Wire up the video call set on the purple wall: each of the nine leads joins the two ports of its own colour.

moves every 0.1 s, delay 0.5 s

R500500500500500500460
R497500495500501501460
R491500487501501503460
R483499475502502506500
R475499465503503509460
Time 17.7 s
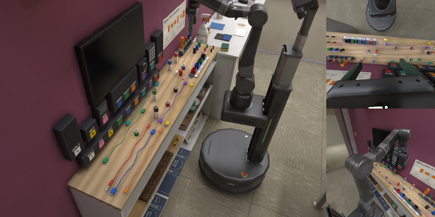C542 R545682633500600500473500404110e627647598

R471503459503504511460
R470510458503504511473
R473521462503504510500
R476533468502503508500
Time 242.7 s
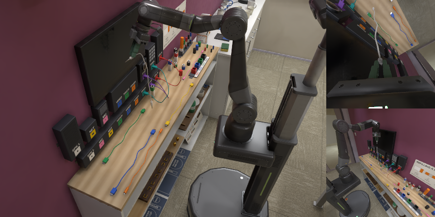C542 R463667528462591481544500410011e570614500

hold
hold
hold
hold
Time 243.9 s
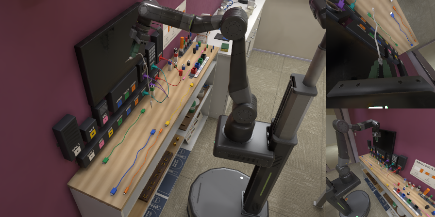C542 R463667528462591481544500410011e570614500

R499509489500499500500
R498510483
R497512479
R496514473500499500500
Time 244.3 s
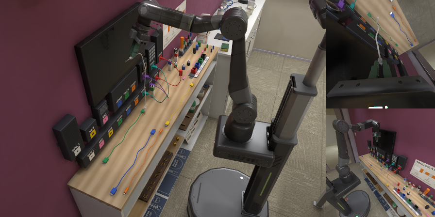C542 R463668528462591481544500410011e570614500

R494516467
R492519462500499500500
R491521458
R489522455500499500500
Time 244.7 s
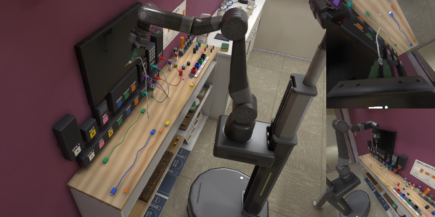C542 R462672524462591481545500411011e570614499

R487523453
R486525453499499501500
R485527455
R484529458
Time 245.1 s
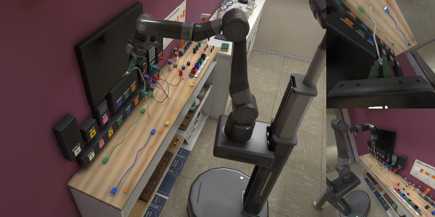C542 R459679510463591481546500411011e570614495

R482532460500501500500
R482535463500502500500
R482537465500504500500
R483538467500507500500
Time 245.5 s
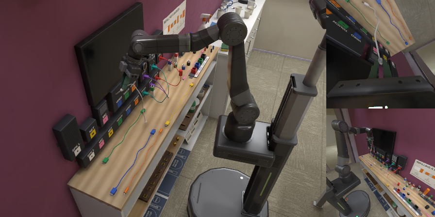C542 R453689490463591480547500412011e565616490

R483539469500508501500
R484540471500510501500
R485541473500512501500
R486540476500515501500
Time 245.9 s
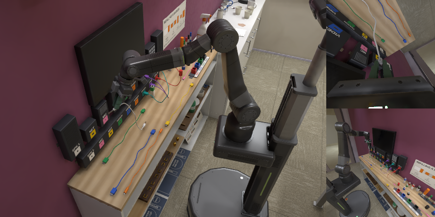C542 R445704473463591481546500411011e555620484

R488538480499516500500
R489535485499517500500
R490533489500518501500
R493531492500519501500
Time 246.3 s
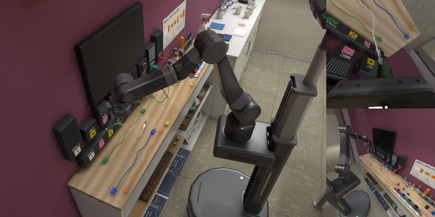C542 R437721459461591486535500406011e543627475

R494528495500519500500
R495526498500518500500
R496524500500517501500
R497521502500515501500
